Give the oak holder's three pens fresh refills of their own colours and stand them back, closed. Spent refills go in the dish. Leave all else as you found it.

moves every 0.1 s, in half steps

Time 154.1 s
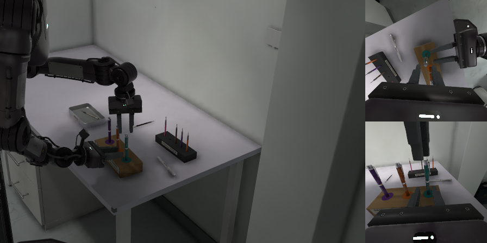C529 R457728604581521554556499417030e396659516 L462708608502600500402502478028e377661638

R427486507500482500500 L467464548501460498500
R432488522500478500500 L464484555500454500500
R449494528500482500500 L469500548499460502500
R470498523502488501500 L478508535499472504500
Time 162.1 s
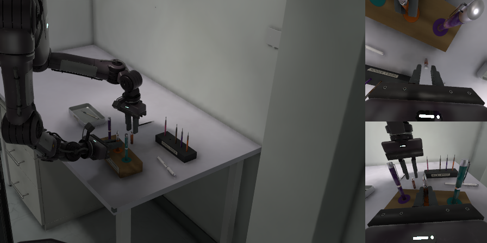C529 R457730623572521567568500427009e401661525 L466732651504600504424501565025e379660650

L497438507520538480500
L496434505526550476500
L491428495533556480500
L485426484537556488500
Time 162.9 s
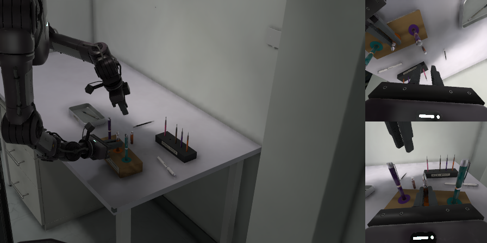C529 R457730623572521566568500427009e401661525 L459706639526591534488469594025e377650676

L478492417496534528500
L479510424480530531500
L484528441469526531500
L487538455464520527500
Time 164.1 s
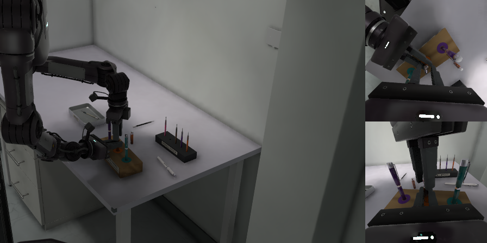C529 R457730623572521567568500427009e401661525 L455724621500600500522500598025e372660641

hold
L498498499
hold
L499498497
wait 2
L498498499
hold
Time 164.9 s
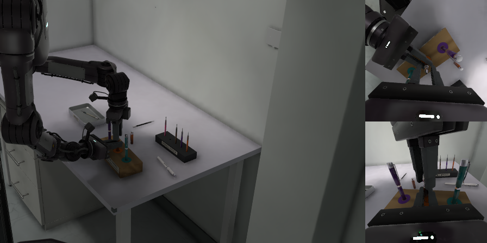C529 R457730623572521567568500427009e401661525 L455724620500600500521500598025e372660641

hold
hold
L498500499500500500475
hold
L498498499
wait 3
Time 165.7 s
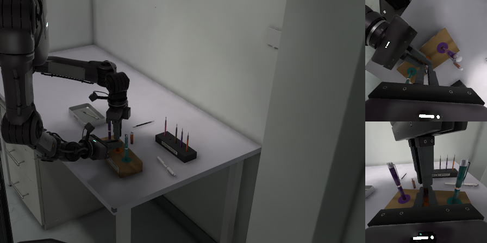C529 R457730623572521567568500427009e401661525 L455723621500600500521500598009e372660641

hold
hold
L496500499500492500500
L496500499500450500500
L496500499500406500500
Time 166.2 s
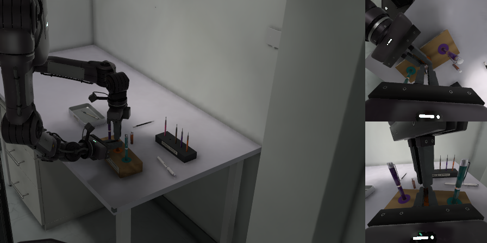C529 R457730623572521567568500427009e401661525 L455723621500600500506500600008e371660641

L499500497500384500500
L498500499500380500500
L498500499500380500500
L498500499500380500500
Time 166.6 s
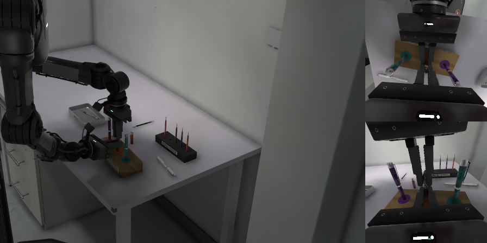C529 R457730623572521567568500427009e401661525 L455723621500600500427500568008e368660641

L497500497500382500500
L497500497500382500500
L497500497500382500500
L496500499498382499500
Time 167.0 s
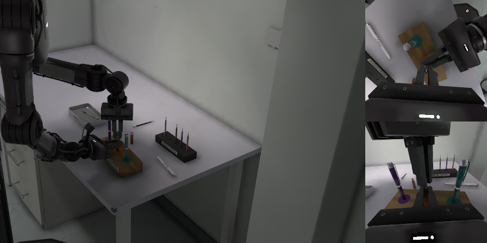C529 R457730623572521567568500427009e401661525 L455723621500600500401500485008e367659642

L498500499498382499500
L499500497500382500500
L499500497499382502500e520504493
L499500497500382500500
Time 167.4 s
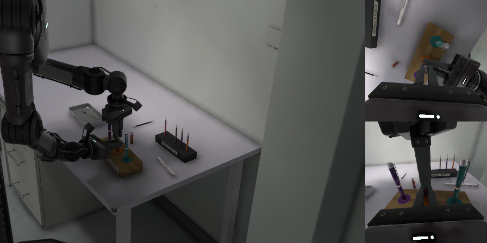C529 R457730623572521567568500427009e401661525 L455723621500600500450500413008e369660641

L497500497500380500500
L496500499498382499500
L496500499498382499500
L499500497500382500500e530502477
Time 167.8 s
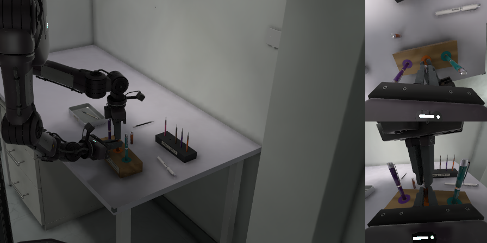C529 R457730623572521567568500427009e401661525 L455723621501600500537500407008e372660638

L499500497499382502500
L499500497498382499500e515498484
L497500497500382500500e500500494
L496500499500382500500e500500496
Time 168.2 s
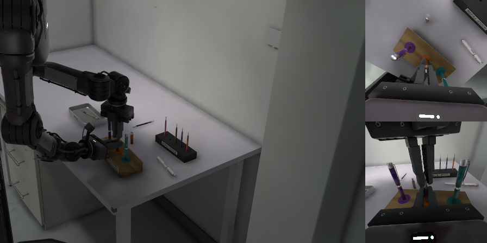C529 R457730623572521567568500427009e401661525 L455723621500600501596500471008e376661636

L498500499498382499500e500500496
L499500497498384499500e501502498
L497500497500384500500e500500500
L496500499500382500500e499498497
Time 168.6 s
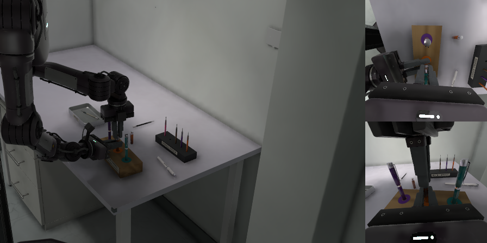C529 R457730623572521567568500427009e401661525 L455723621500600500582500557008e376661636

L496500499500382500500e500498496
L497500497500382500500e501500498
L499500497500382500500e501500498
L498500499498390499500e504500495
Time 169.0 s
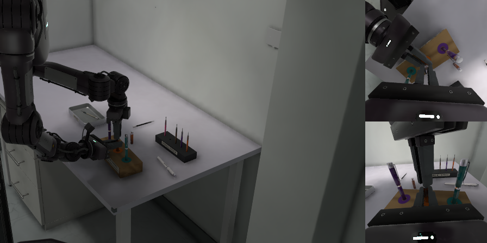C529 R457730623572521567568500427009e401661525 L455723621500600500507500600008e376661636

L496500499498432499500
L497500497500476500500
hold
hold
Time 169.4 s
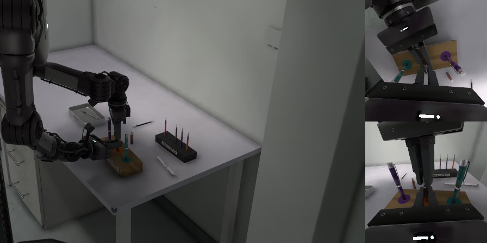C529 R457730623572521567568500427009e401661525 L455723621500600500475500597008e377661635

L498498499500500500500
hold
hold
hold
L498498499500500500500
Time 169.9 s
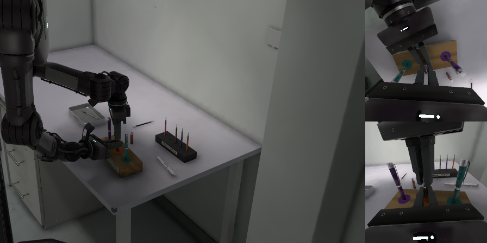C529 R457730623572521567568500427009e401661525 L455723621500600500475500597008e377661635

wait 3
L498500499500500500510
L498500499500500500508
hold
L498498499
hold
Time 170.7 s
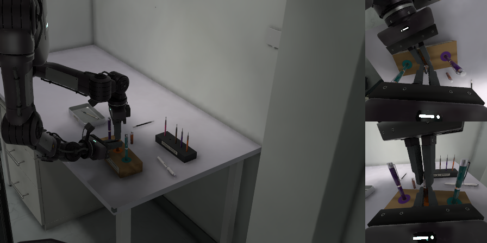C529 R457730623572521567568500427009e401661525 L454723621500600500475500597017e377661635

hold
hold
L498500499500534500500
L498502499500584500500
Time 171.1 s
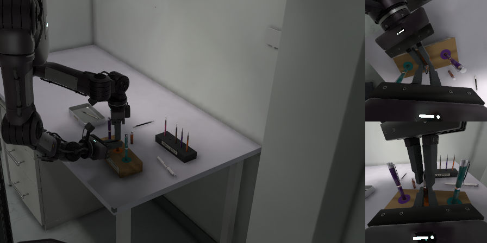C529 R457730623572521567568500427009e401661525 L455723620500600500494500600016e376661636

L498502499500612500500
L496500499498618499500
L497498501498616499500
L497498501500616500500
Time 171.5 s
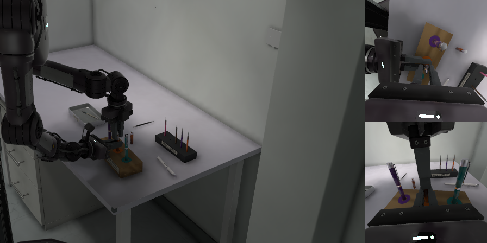C529 R457730623572521567568500427009e401661525 L454723621500600500574500568016e371660639

L498498499500618500500
L498500499500618500500
L499500497498618499500
L498498499498616499500
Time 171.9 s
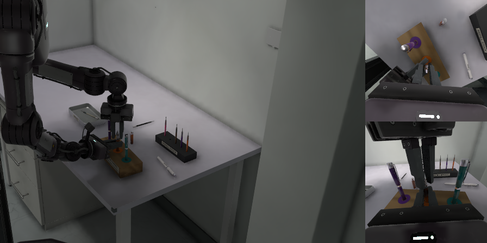C529 R457730623572521567568500427009e401661525 L454724621500600500599500484016e368660641

L498498499500616500500
L498498499500618500500
L500498500500618500500
L498500499500618500500
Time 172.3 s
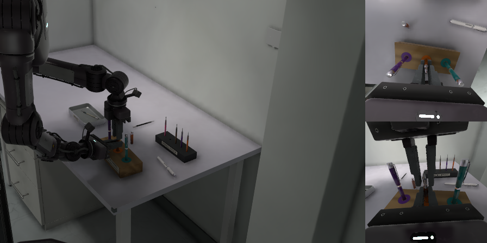C529 R457730623572521567568500427009e401661525 L455723621500600500549500413016e367660641

L498500499500618500500
L498500499500616500500
L499498497500616500500
L499498497500618500500
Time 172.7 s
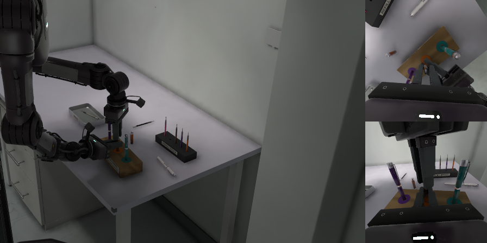C529 R457730623572521567568500427009e401661525 L454723620500600500463500407016e368660642

L498498499500618500500
L498500499499618502500
L498500499499616502500e531504497
L498498499500618500500
